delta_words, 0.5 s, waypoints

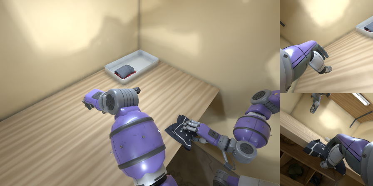R 252 601 295, -49 77 41, -59 -64 49, 51, tips 15 14 125, 21 80 125, 4 80 125, -12 80 121. L -160 421 317, -21 97 15, 79 26 -55, 35, tips 15 -22 124, 21 -72 125, 4 -72 125, -12 -72 121. Base. Camera 596, 1 72 69, 100 -2 0

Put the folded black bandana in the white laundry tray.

R right 3 up 5 near 2 tipaway 0 close 15t500507499i500492500m500492500r500490500 L right 0 tipaway 0 open 1t500500500m500500500r500500500
